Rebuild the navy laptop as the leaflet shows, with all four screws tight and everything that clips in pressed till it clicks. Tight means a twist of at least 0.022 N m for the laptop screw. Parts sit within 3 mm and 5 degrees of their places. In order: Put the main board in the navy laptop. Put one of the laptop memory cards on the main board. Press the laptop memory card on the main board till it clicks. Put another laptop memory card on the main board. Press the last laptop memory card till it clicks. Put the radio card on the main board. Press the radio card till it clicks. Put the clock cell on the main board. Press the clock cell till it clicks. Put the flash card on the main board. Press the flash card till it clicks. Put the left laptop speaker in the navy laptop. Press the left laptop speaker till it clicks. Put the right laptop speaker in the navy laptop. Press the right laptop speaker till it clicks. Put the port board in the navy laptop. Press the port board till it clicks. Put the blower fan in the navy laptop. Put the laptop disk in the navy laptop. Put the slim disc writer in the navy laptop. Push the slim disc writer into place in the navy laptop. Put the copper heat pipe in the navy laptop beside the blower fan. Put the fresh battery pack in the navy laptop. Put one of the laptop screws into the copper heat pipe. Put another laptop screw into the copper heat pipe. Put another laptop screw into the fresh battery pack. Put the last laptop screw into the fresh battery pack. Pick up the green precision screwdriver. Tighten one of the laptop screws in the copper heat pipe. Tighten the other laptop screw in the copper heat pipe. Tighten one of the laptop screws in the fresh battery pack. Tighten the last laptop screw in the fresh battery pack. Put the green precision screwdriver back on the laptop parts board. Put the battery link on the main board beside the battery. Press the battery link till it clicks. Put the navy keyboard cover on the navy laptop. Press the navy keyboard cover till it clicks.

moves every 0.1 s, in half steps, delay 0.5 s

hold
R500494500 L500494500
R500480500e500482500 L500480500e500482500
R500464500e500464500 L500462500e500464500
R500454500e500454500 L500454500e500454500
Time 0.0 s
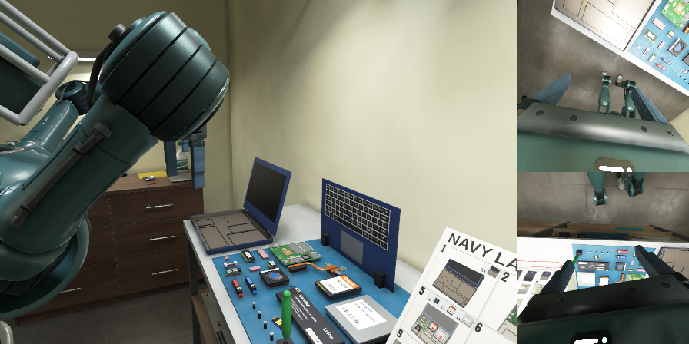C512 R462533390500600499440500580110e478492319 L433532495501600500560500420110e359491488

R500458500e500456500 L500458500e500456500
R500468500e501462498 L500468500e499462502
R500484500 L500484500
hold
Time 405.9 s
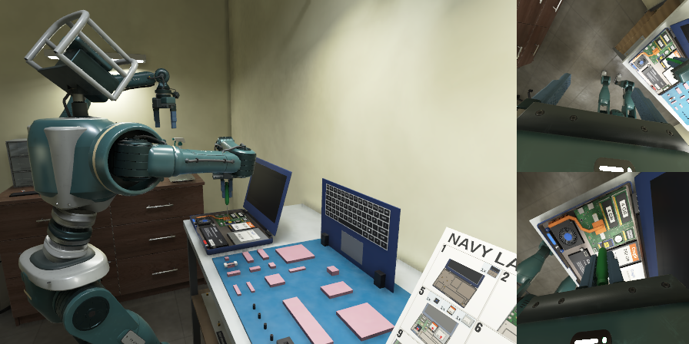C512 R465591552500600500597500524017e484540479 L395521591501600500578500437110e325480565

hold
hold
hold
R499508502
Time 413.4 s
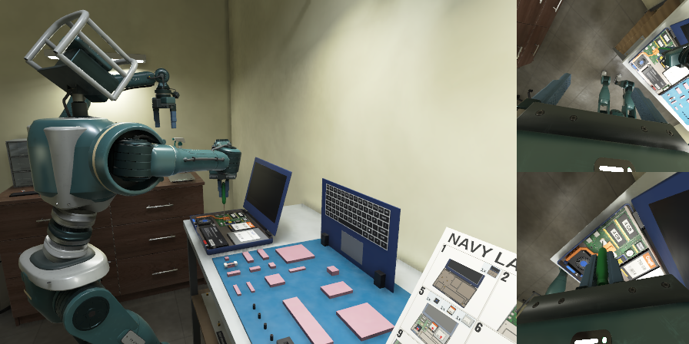C512 R460594566500600500600500494017e472540492 L395520590501600500578500437110e325480565

R500520500500628500500e496524500
R502520501497628501500
R502520501499628502500
R502520501499620502500
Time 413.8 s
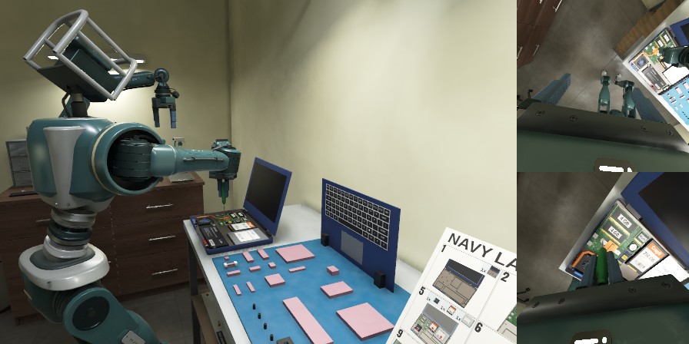C512 R460594566500600500588500452017e472541492 L395520590501600501578500437110e325480565

R502520501500578500500
R502520501498532499500
hold
R503520499
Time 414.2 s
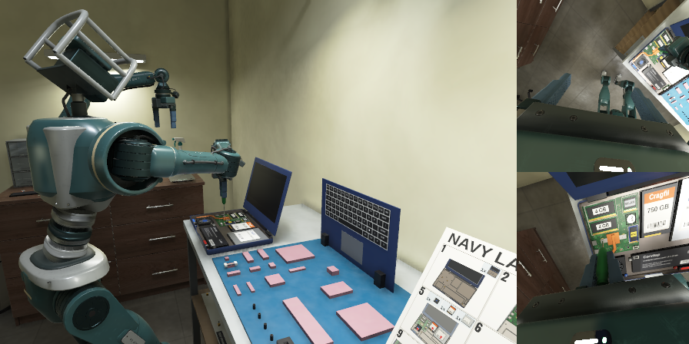C512 R459594566500600500518500402017e471543492 L395520590501600501578500437110e325480565

R503518499
R503508499
R503496499
R497486501
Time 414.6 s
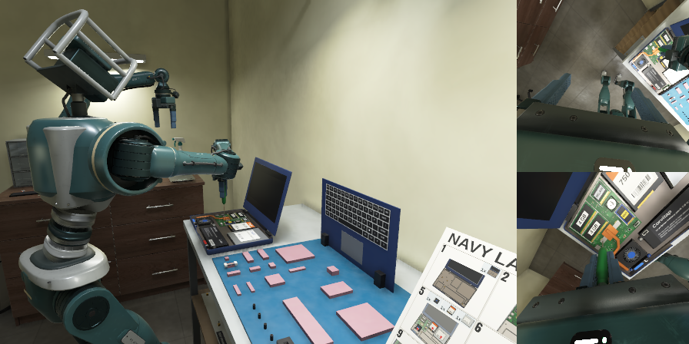C512 R459594567501600500473500404017e470544493 L395520590501600501578500437110e325480565

R493478501
R492482503
hold
hold
hold
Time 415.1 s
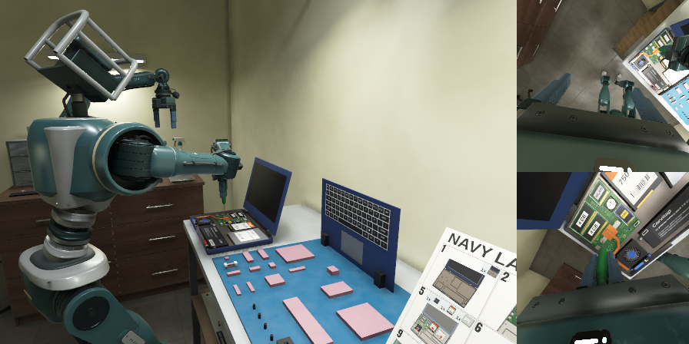C512 R459594567500600500472500404017e471543492 L395521591501600500578500437110e325480565

hold
hold
hold
R501488498
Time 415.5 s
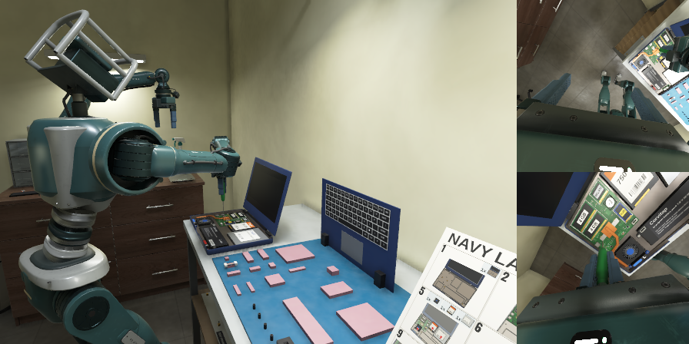C512 R458591567501600500472500404017e470542493 L395521591501600500578500437110e325480565

R502476492500498500500
R509474469502490501500
R517482441499480502500
R525486412499472502500
R529484391500464500500
R533484380500460500500
R533482380498460499500
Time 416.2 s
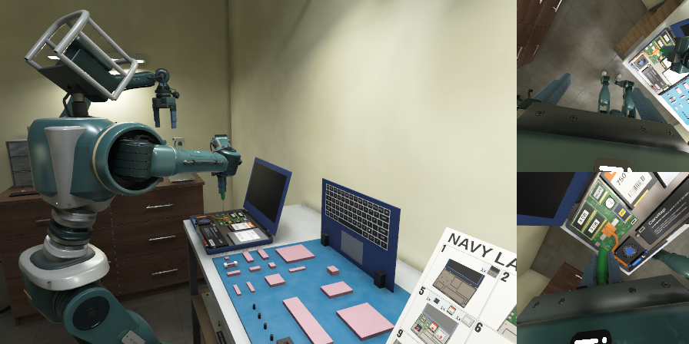C512 R458588566501600500473500404017e473541491 L395521591501600500578500437110e325480565

R533484380498460499500e553484392
R531486379497460501500e546478384
R531490379497460501500e536480383
R533492380497460501500
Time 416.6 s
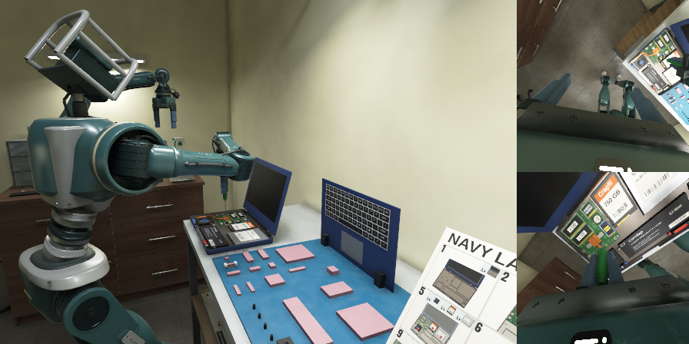C512 R464585547500600501495501400017e488543473 L395521591501600500578500437110e325480565

R534496378498460499500
R534498378500460500500
R534500378500460500500
R535500381498460499500
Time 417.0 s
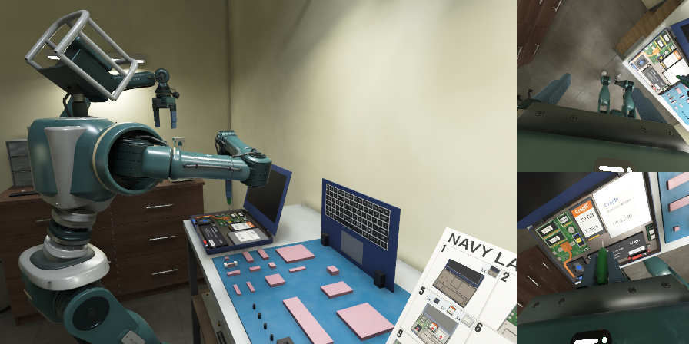C512 R470581521500600501523501403017e497539449 L395520591501600500578500437110e325480565

R533500380498460499500
R533500380497460501500
R534500378498460499500
R534500378498460499500
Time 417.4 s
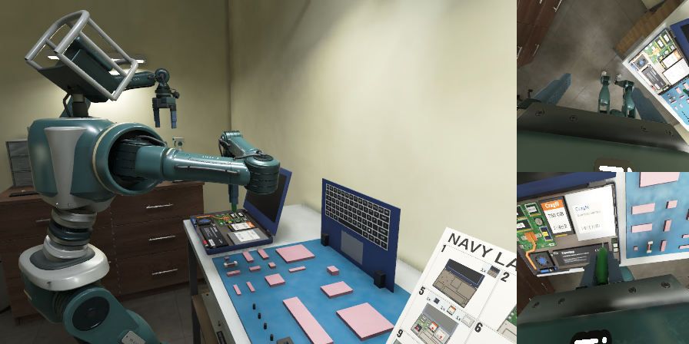C512 R477581496500600501550501414017e498537421 L395521591501600500578500437110e325481565

R532500377500460500500
R532500377500460500500
R534500378498458499500
R534498378498458499500e401470435
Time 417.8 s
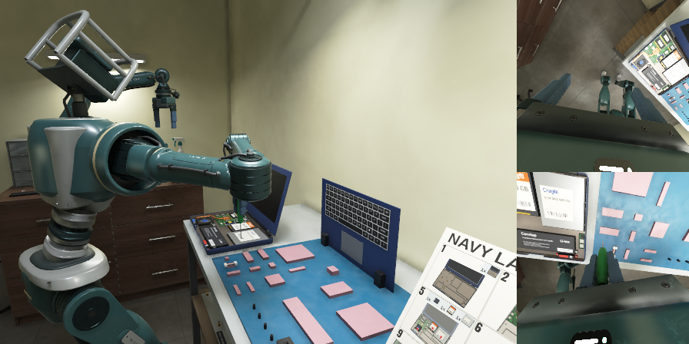C512 R484581471500600500573500431017e488530393 L395521591501600500578500437110e325481565

R534500378498460499500
R531500379498460499500
R533500380498458499500
R533498380498458499500e431498476
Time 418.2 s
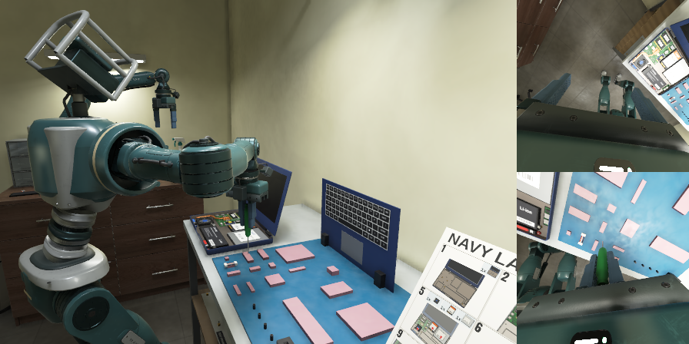C512 R490581445500600501589501455017e467520371 L395521591501600500578500437110e325481565

R534500378497460501500
R531500379497460501500
R531500379498458499500
R531498383498460499500e474506493
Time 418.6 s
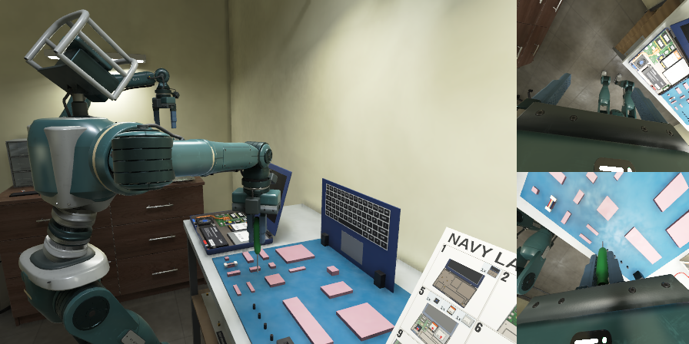C512 R497581420500600500598500482017e448515362 L395521591501600500578500437110e325480565

R527500395500464500500e487510495
R523502417500470500500e495508497
R514510451498482499500e503508499
R507516481498492499500
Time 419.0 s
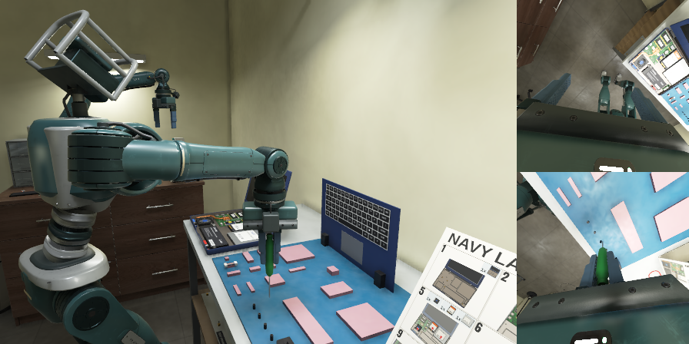C512 R504581395499600500599501511017e438516359 L395521591501600500578500437110e325480565

R502512496
hold
hold
hold
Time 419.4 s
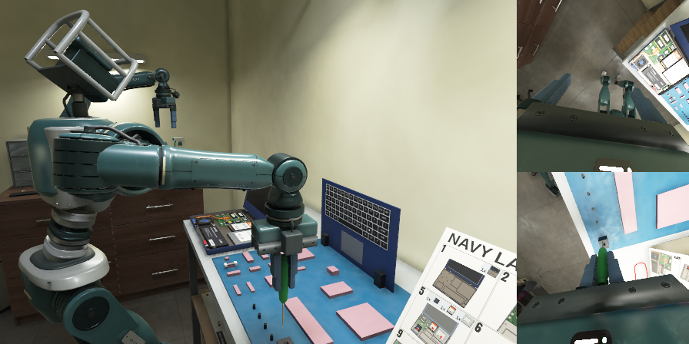C512 R509581375500600501594500534017e436518358 L395520590501600500578500437110e325480565

hold
hold
hold
R500510500
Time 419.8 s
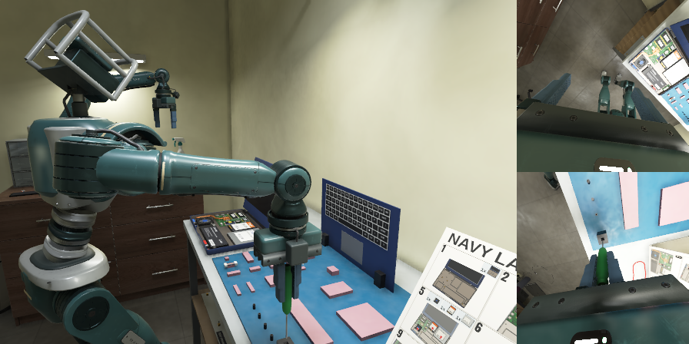C512 R510583374500600500594500535017e437518358 L395521591501600500578500437110e325481565

R499520502
R501526503
R500526500
R500530500
R500536500
R502538501
R500534500
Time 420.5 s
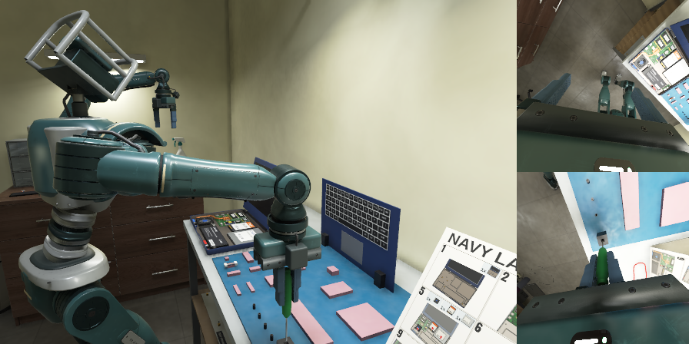C512 R509587374500600500594500535017e437519358 L395521591501600500578500437110e325481565

R500520500
hold
hold
R500500500500500500517
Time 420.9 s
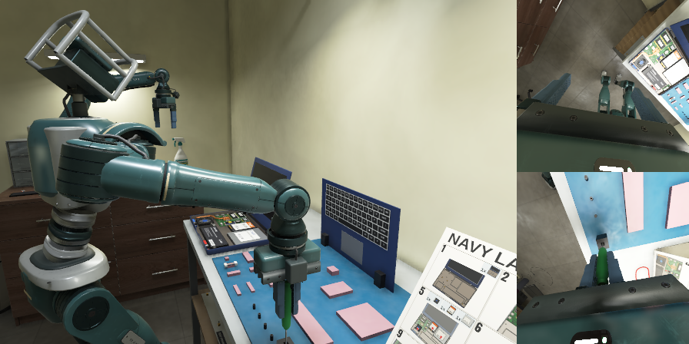C512 R510594374500600500594500535017e438520358 L395521591501600500578500437110e325481565

hold
hold
hold
hold
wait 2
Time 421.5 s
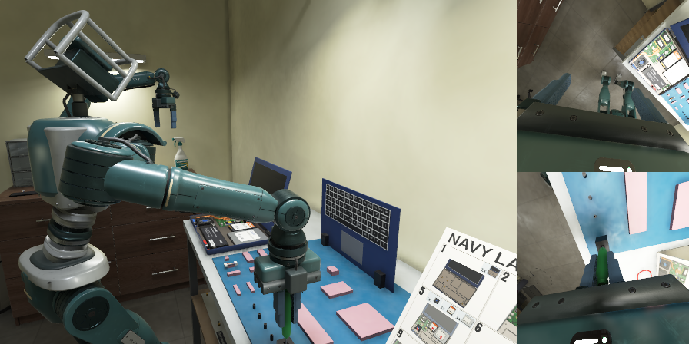C512 R510596374500600500594500535017e439521358 L395521591501600500578500437110e325481565

hold
R500482500e498504499
R500464500
R500446500
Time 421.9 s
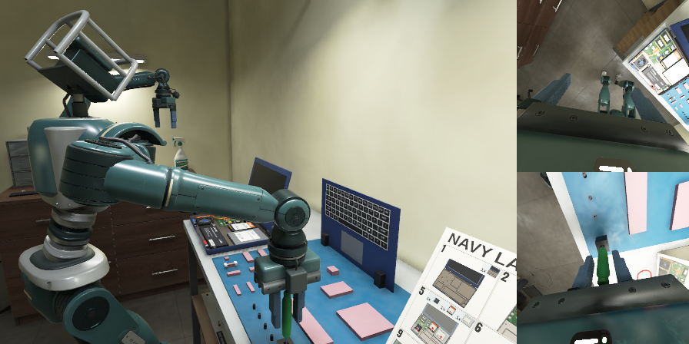C512 R510596374500600500594500535034e439521358 L395521591501600500578500437110e325481565

R500436500
R499430502
R497434505e493486501
R491454522e491490500
